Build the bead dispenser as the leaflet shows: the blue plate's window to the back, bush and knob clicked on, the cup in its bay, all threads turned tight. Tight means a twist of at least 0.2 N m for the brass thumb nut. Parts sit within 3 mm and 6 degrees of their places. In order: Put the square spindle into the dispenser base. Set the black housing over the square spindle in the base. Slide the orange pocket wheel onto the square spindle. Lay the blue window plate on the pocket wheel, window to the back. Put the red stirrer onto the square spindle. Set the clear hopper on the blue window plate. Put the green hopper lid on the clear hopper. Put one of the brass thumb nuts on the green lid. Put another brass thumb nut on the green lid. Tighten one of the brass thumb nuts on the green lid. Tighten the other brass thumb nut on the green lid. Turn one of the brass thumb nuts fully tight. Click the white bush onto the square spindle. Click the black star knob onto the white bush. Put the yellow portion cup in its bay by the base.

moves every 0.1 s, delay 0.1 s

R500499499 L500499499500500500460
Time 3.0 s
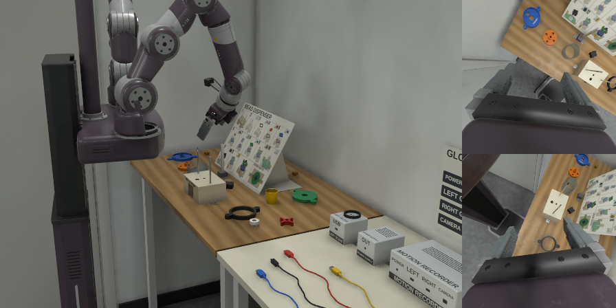C517 R486613697463576553557473578094e480508655 L413609812527593526572498431094e407500758

R499501503500501501500 L504502498501501500460
R497504509501503502500 L511506498501502499460
R494509518502507505500 L524512498503503497478
R490515528503511508500 L537519497504505496500
R486522532503514509500 L545524495505506495500
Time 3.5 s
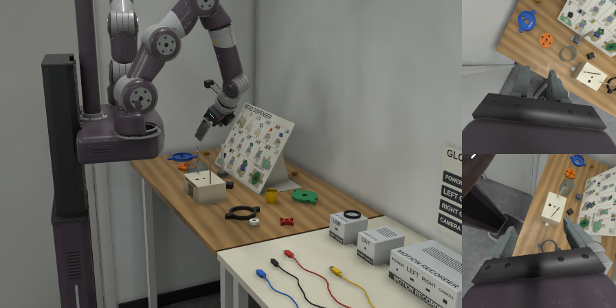C517 R485615702463574556562475575094e481510658 L419613812530592527571498429036e408501759

R482527531502515510500 L548526495505507495500
R478530526501515510500 L549525494505507494500
R475533521501516510500 L549525494506507494500
R473536514500516509500 L549525494506507494500
R473537507499516508500 L548525493505507493500
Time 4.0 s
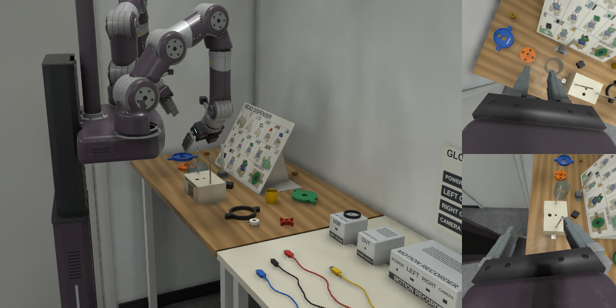C517 R473633719467565568584488552094e487524674 L447628810542585531560499420036e417514763

R476532502498513507500 L546524494505507493500
R481525498498510505500 L542521495505506494500
R485519496499507503500 L541520494504506494500
R488512494500505502500 L542521493504506494500
R491508495499503501500 L542522494504506494500
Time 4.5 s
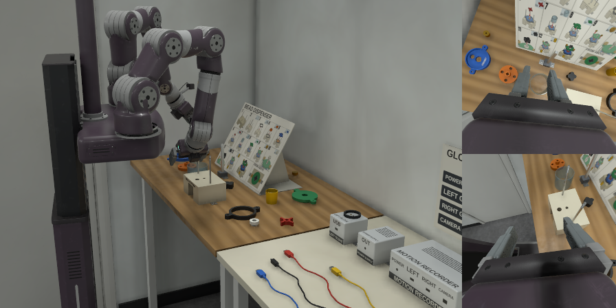C517 R463647720474564572594499535094e484541683 L471642808554578531551499414036e427531765

R496504497499502501500 L538519495504506494500
R499501499 L531515496503505495500e518520509
L520510497502503497500
L512505497501502498500
Re493498495 L505501497
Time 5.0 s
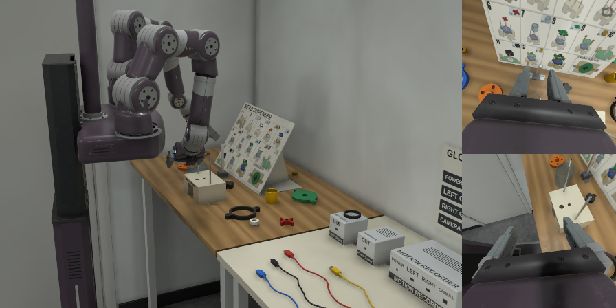C517 R462649719475564572594500533094e480543681 L487651806562573530543500410036e437543768

Re495499495
L499498499
hold
hold
hold
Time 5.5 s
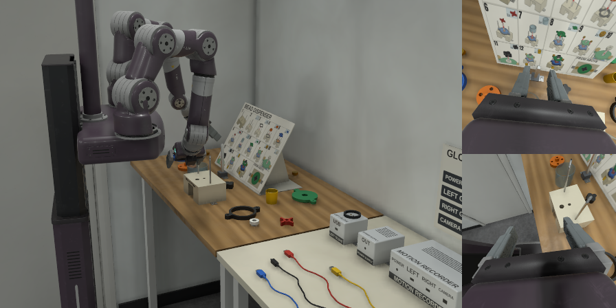C517 R461649719475564572594500533094e479543680 L488651806563572530543500410036e438544768

hold
hold
R499499497 L499498498
L499498498
R499499498 L499498498
hold
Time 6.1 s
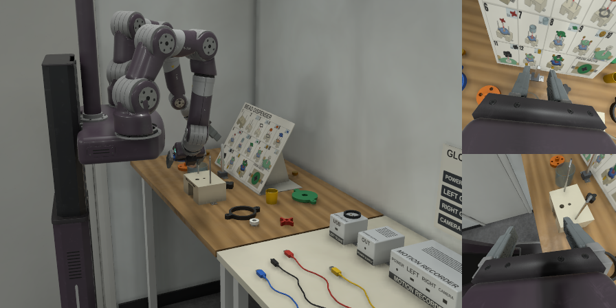C517 R461649719475564572594500533094e479543679 L488651806563572529543500410036e438544768

R499499499
L500500499
L505503501
L510507503500500499500
L514514505
L514519505
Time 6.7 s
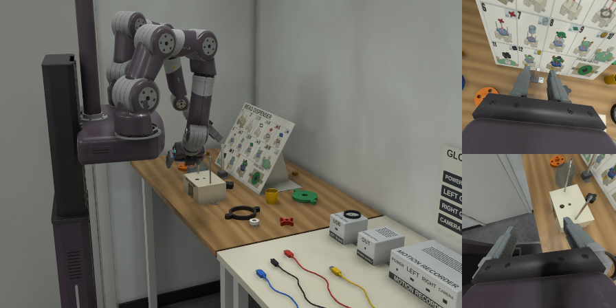C517 R461649719475564572594500533094e479543679 L490652806563572529543500410036e440546769

L508520503
L503518501
L500512499
L499506498
hold
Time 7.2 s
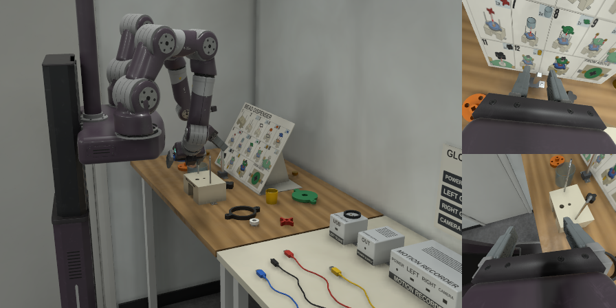C517 R461649719475564572594500533094e479543679 L495663808563572529543499410036e443556772

hold
L499499499
hold
hold
L499499499501500500464
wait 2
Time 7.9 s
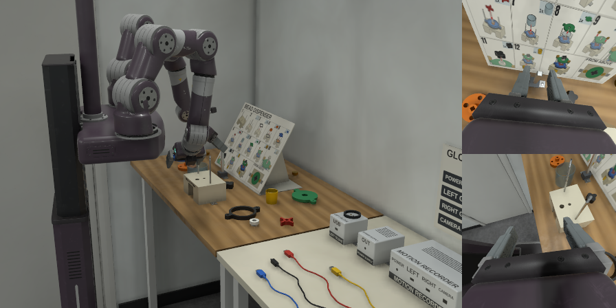C517 R461649719475564572594500533094e479543679 L494663808563572530543500410025e443557772

hold
hold
L499493498
L499485498
L499477497500501500500
L499473495500503500500
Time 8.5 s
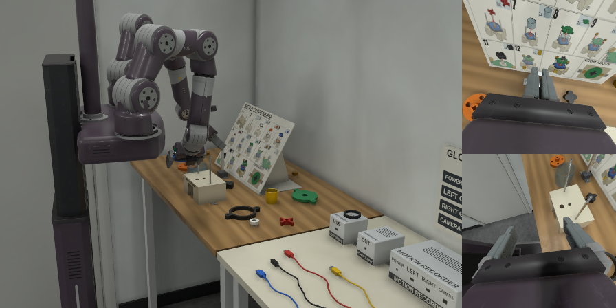C517 R461649719475564572594500533094e479543679 L494661808563571530543500410009e443554771

L498475490500508500500
L497481484500512500500
L496487480499516500500
L496490477499519500500
L495491475500520499500
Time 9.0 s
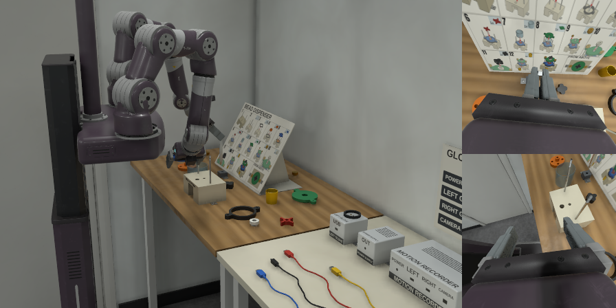C517 R461649719475564572594500533094e479543679 L493650803566572522531501405009e440544770

L494491475500520499500
L494491474500520500500
L494491474499520500500
L494491475499520500500
L493491475500520500500
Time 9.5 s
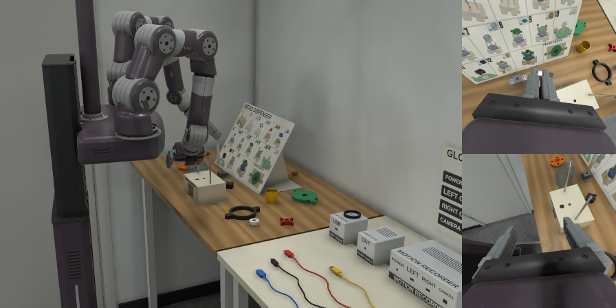C517 R461649719475564572594500533094e479543679 L490646789569572495492500400009e437539772

L492492474500520500500
L492493474499520500500
L492495475499520500500
L492497474500521500500
L492499474500521500500
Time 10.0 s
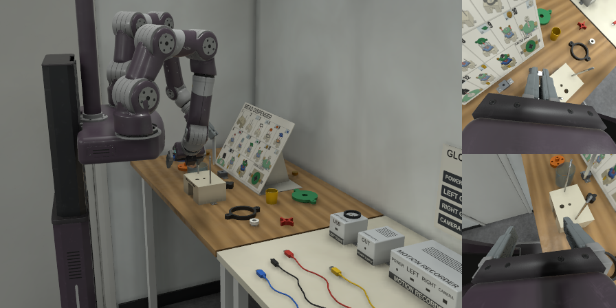C517 R461649719475564572594500533094e479543680 L487642776563572470457500410009e438536773

L492499475499520500500
L492499475499520500500
L492499475500520500500
L491499476500519500500
L491499477500519500500
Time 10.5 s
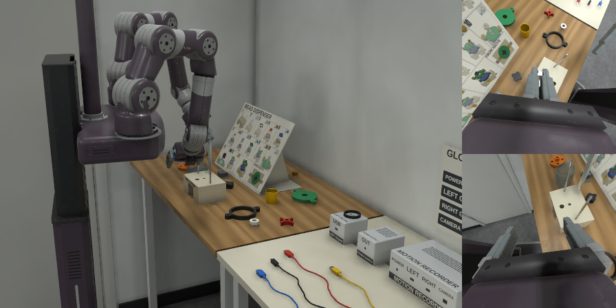C517 R461649719475564572594500533094e479543679 L483642765550572451430500429009e441535773

L492501479500517499500
L493503483500514500500
L495504488500510500500
L497505492500506500500
L498504494500503500500
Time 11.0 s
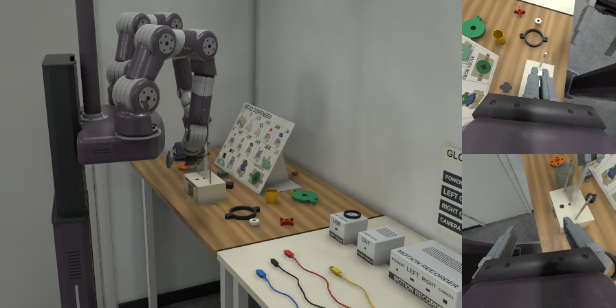C517 R461649719475564572594500533094e479543679 L479643754532572438411500454009e445537772

L498501497500501500500
hold
hold
hold
L500499499
hold
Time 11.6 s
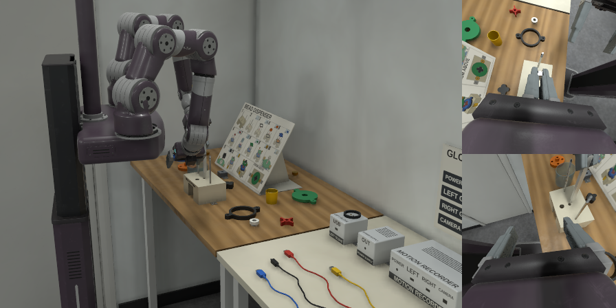C517 R461649719475564572594500533094e479543679 L478645753530572437410500457009e446538772

hold
hold
L497501498
L496504497500501500500
L497504498
L499503499
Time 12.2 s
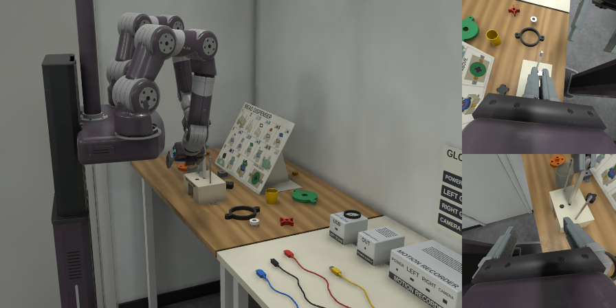C517 R461649719475564572594500533094e479543679 L478646753530572437409500458009e446539772

L499503499
L499503498
L499504498
L499505498
L499506499
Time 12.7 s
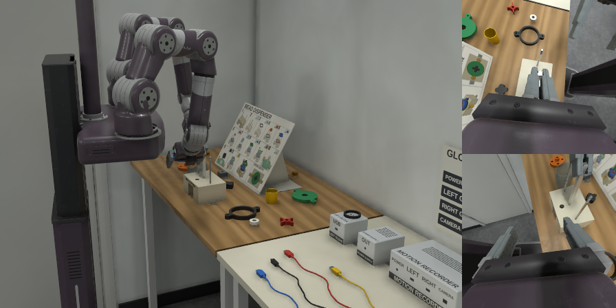C517 R461649719475564572594500533094e479543679 L478648752529572437409500458009e447541773

L500506499
L500504499
hold
L499500499
hold
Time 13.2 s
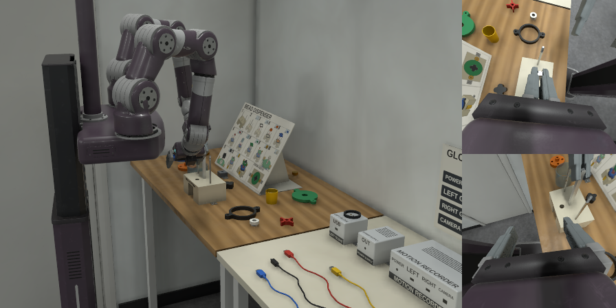C517 R461649719475564572594500533094e479543679 L478651752529572437409500458009e448543774

hold
hold
hold
L499500499500500500521
hold
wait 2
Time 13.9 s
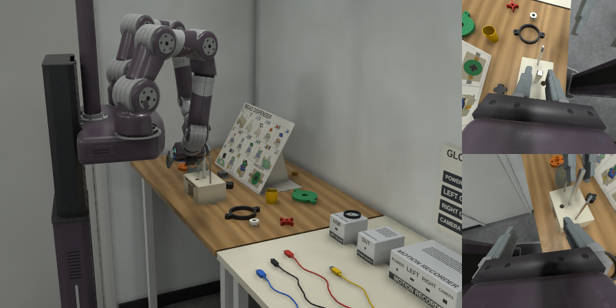C517 R461649719475564572594500533094e479543679 L478651753529571436409500458030e448544774

R501499495 L500494498
R503499489 L500486498
R507499480 L500478498
R513499468 L501472496
R516499461 L504475490501502500500
R517500459 L509485483502505501500
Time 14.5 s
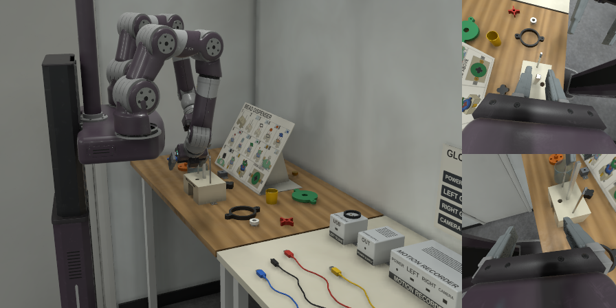C517 R465648711475564573594500533094e485543672 L478643752530572437409500458030e446536771

R515500463 L516496473503509501500
R513500470 L523505463503511501500
R509500478 L526513458504512501500
R506500485 L526519457505513501500
R502500492 L525523458505513500500
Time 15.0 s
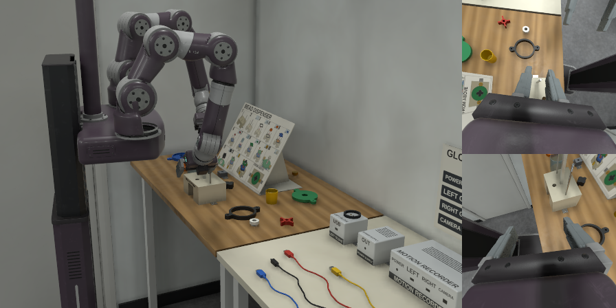C517 R472648693475564573594500533094e494543653 L488642736517576438404500473030e456534759

R500500497 L524525460504512500500
L521526465504510500500
L517526472503508499500
L512530481502505499500
L507538490501502499500
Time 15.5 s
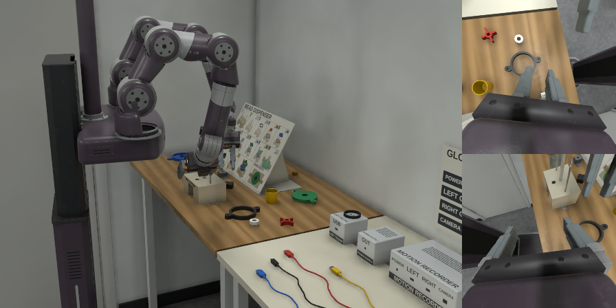C517 R473649691475564572594500533094e495543651 L499655718504581441400499493030e471546745

L502541496
L500539499500500499500
L499530501
L499520501
L499511501
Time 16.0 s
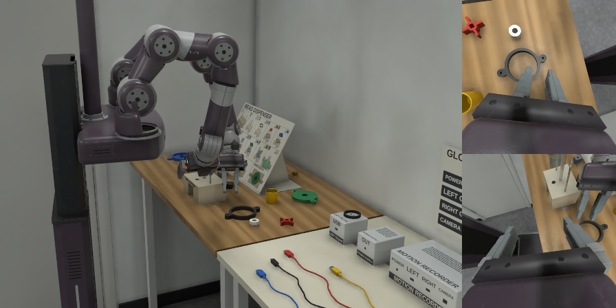C517 R473649691475564572594500533094e495543651 L502676714501581442400499497030e477564743

hold
hold
hold
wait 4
R499499501
L499499501
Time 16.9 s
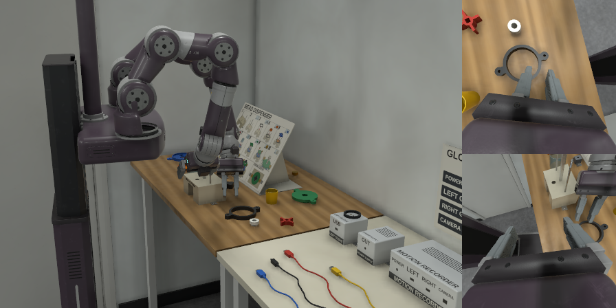C517 R473649691475564572594500533094e495543651 L502679714502582442400500497030e478566743

hold
hold
hold
L499503495
L498508489
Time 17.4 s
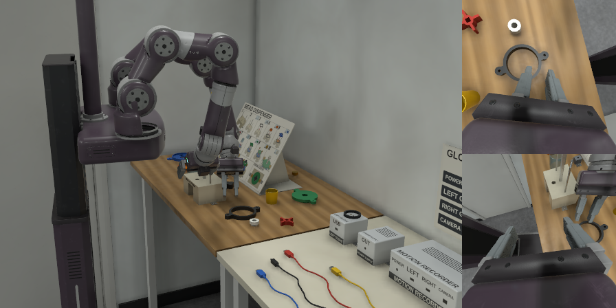C517 R473649692475564572594500533094e495543651 L502679714502582442400500497030e478566744

L498514484
L498519482
L498520487
L498518494
L498513498
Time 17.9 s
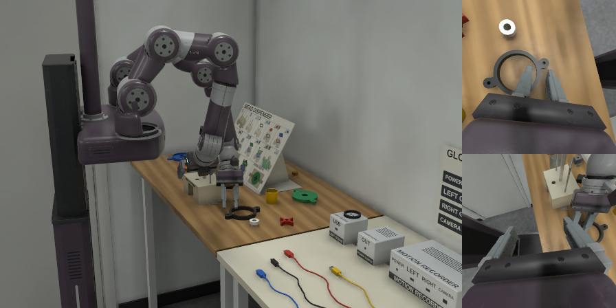C517 R473649691475564572594500533094e495543651 L501688707501582442400500497030e479574738

L499507500501500499500
hold
L499500500
L499500500500500500500
hold
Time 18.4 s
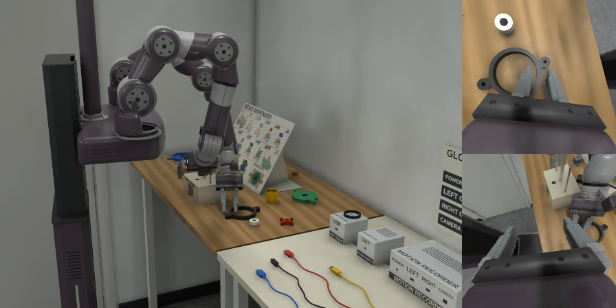C517 R473649691475564572594500533094e495543651 L501691707502582443400500497030e479577738

hold
hold
L499499500500500500470
hold
hold
hold
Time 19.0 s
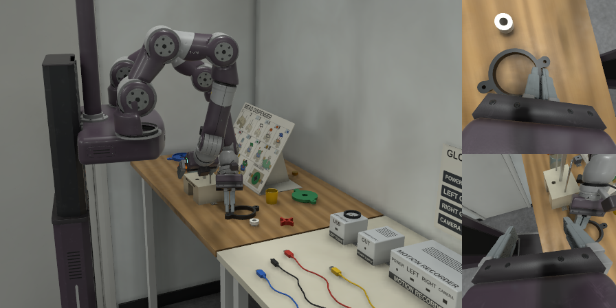C517 R473649691475564572594500533094e495543651 L501691707502582443400500497008e479578738

L499495500
L500488500
L500475501500499500500
L500462502500496500500
L500455504500494500500
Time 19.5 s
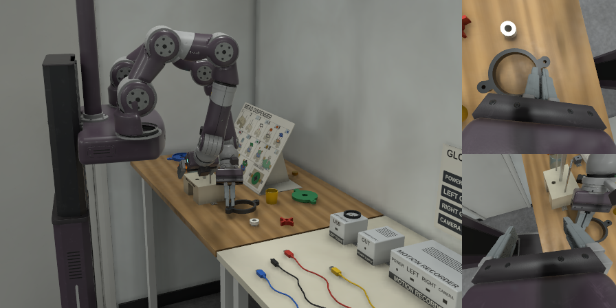C517 R473649692475564572594500533094e495543651 L501684707503582443400500495008e478572738

L500455505499493500500
L501461507499492501500
L502471509499489501500
R502500502500501500500 L503478511499486500500
R507500504500504500500 L503482513500484500500
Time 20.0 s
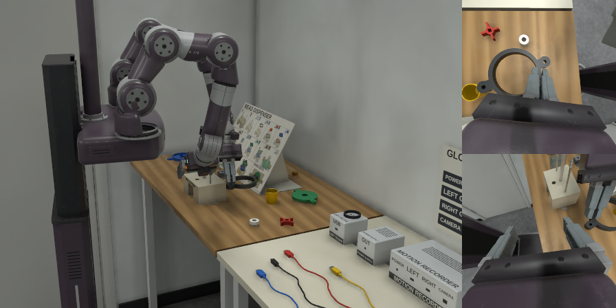C517 R473649692475564572594500533094e495543651 L502664711513582444403500478008e473552740

R515499509500509500500 L503483514500482500500
R524499514500514499500 L502483515500482500500
R531499518500517499500 L503483515500482500500
R534499520500518499500 L503484515500482500500
R535499520500519500500 L503484516500482500500
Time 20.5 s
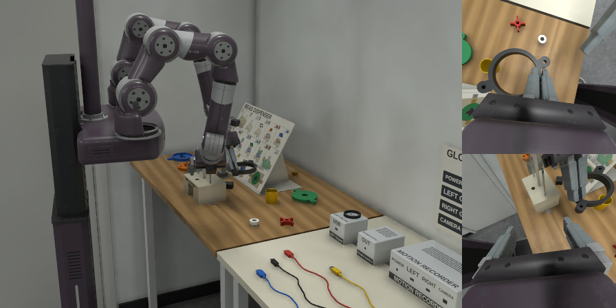C517 R485649698491564576599500512094e494543654 L505655719531582451415500447008e465543742

R535498519500520500500 L503484516500482500500
R534498518500519499500 L503484515500482500500
R534498517499518499500 L503484515500481500500
R530499515499517499500e489500514 L503483515500482500500e493493498
R525499513500515499500 L502483516500482500500
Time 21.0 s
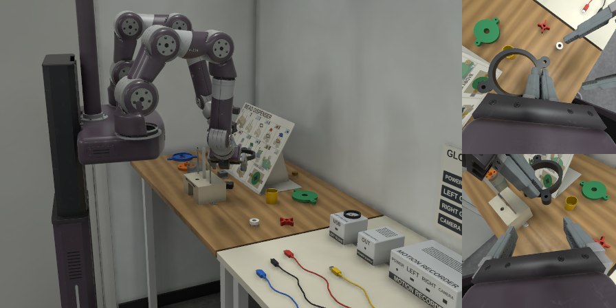C517 R504648709516565574598500478094e491542663 L507647728545582464438500421008e457536742

R518499509500511499500 L502484516501482500500
R511499505500507499500 L502485515501483500500
R506499502 L501486512500485500500
Re491500497 L501488510500487500500
R500499500500501500500e492500496 L501491508500490500500e496496497
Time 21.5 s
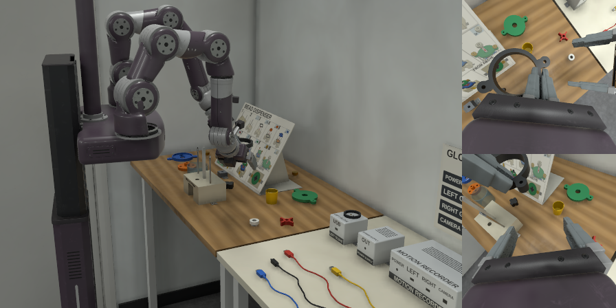C517 R512648712527564572594500465094e488543667 L508639736554582480466500406008e450529740

L501494505501494500500e497495498
L500496503501497500500
hold
hold
hold
R499499499
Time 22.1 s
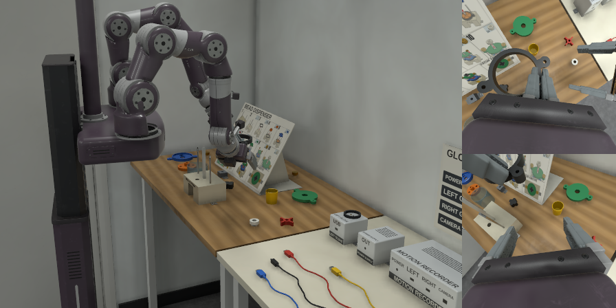C517 R512648713528564571593500464094e486543666 L509637738555582485473500404008e448527739

hold
hold
R499499499
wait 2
B499500501
B495500511
R499499499 B489499528
B482497544
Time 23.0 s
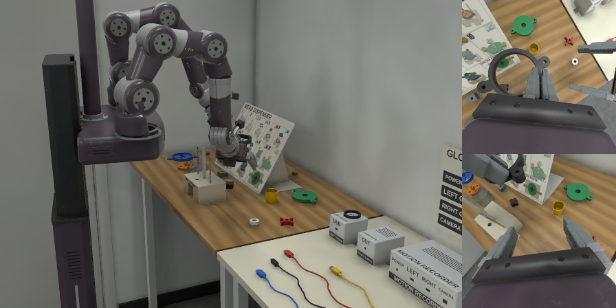C517 R511648713527564572594500465094e485543667 L508637739555582486474500403008e446527740

B479497551
B480497548
B485498535
B492499516
B490497503
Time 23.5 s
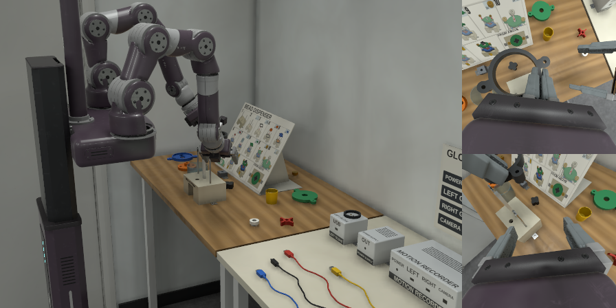C517 R494648725515564575598499481094e478543675 L487636750558582494490500400008e427527741

B480493499
B472491500
B473491500
B484495500
hold
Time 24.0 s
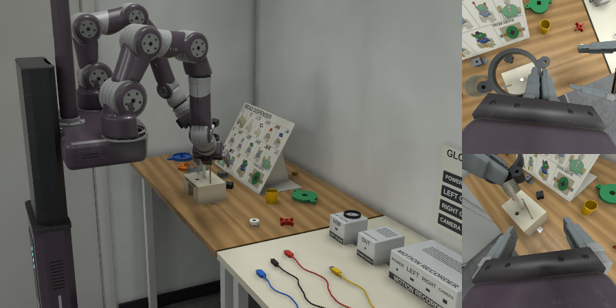C517 R486648718515564575598500481094e470543668 L479636743557582495491500400008e418526733

hold
hold
hold
hold
hold
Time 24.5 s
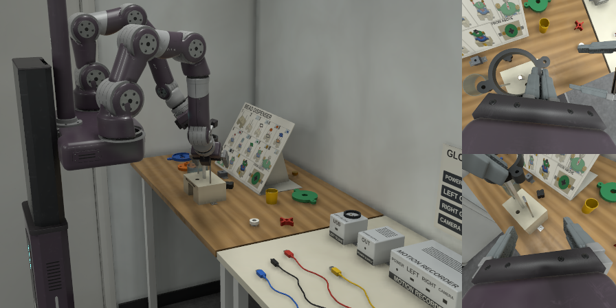C517 R487649718514565575598500481094e469543667 L479637743557582495491500400008e418527733

hold
hold
hold
L500504500
L498509500
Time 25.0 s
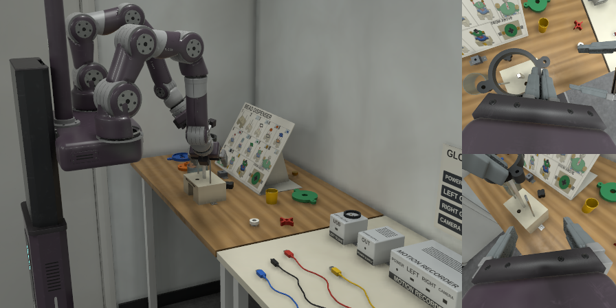C517 R486648717515564575598500481094e469543667 L478637742557582495491500400008e418527733

L497513500500499500500
L498515500
L500513500
L500508500
L499503499
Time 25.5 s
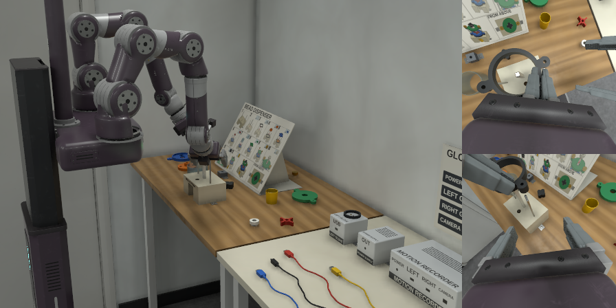C517 R486648717515564575598500481094e469543667 L478644743557582495492500400008e420533734

hold
hold
hold
L499499500
hold
hold
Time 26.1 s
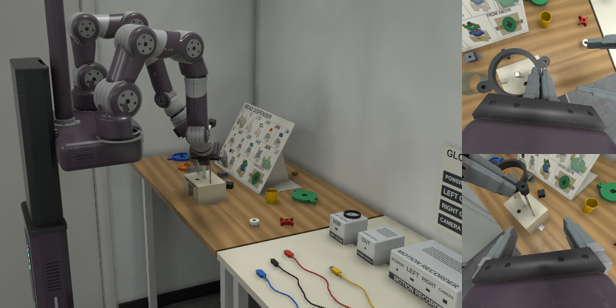C517 R486648717515564575598500481094e469543667 L478645743557582495492500400008e420534734

hold
L498500499499503500500
L497501499498505500500
L498503499
L499503499499501500500
L499503499
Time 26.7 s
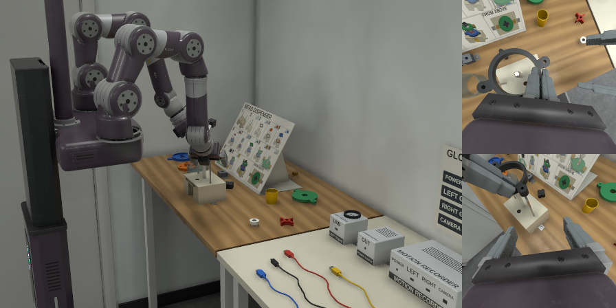C517 R486648717515564575598500481094e469543667 L478646743557582491487498401008e422534736

L499503499
L499504499
L499505499
hold
hold
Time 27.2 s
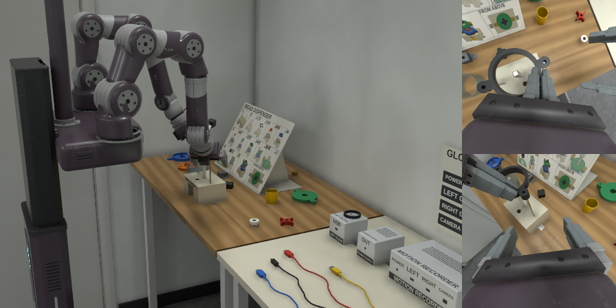C517 R486648717515564575598500481094e469543667 L477648742556582490487497401008e423536737

L499499499
hold
hold
L499501499
L499503498
L499504498
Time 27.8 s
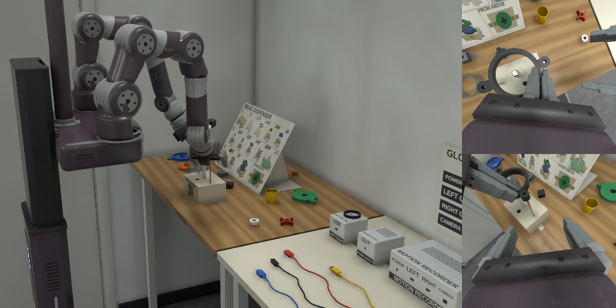C517 R486648717515564575598500481094e469543667 L477649742556582490487497401008e423537737

L499503499
L499503499
L499505499
L499508499
L499512499
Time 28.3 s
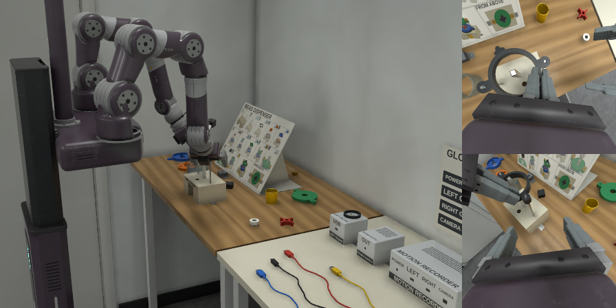C517 R486648717515564575598500481094e469543667 L477652742557582491487498401008e424539737

L499522499
L499524499
L499523499e512520506
L498523499e513520507
L499522499
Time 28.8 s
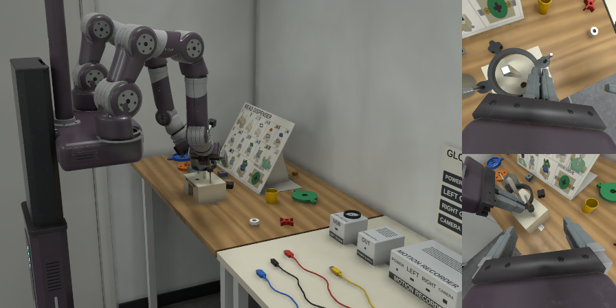C517 R486648717515564575598500481094e469543667 L477663742556582490487497401008e428548739

L499519499
L499515499
L498511499
L499507499
L499505499
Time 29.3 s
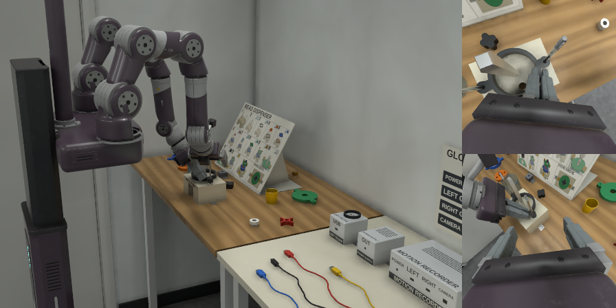C517 R486648717515564575598500481094e469543667 L477672742557582491487498401008e431557741

hold
L499500499
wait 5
L499500499500500500510
hold
hold
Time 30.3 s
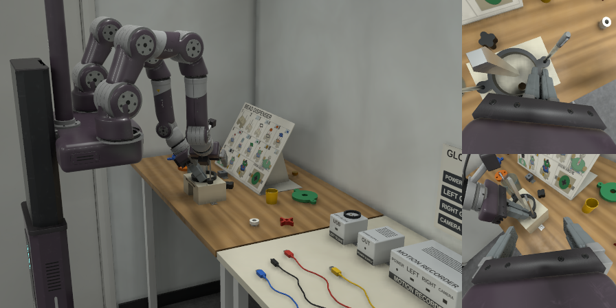C517 R486648717515564575598500481094e469543667 L477674742556582491487498401016e431558741

hold
L500495500
L500487500
L499475499
L499462499
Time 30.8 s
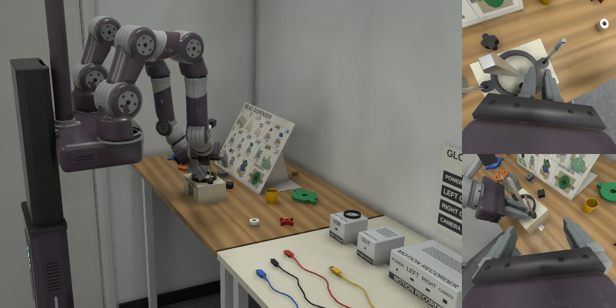C517 R486648717515564575598500481094e469543667 L477670742556582491487498401018e431556741

R500499502500499500500 L500453499
R502499506500496500500 L500450499
R505499512500492500500 L499454502500500500500
R508500519500488500500 L498461507500498500500
R508500522500487500500 L496471514500496500500
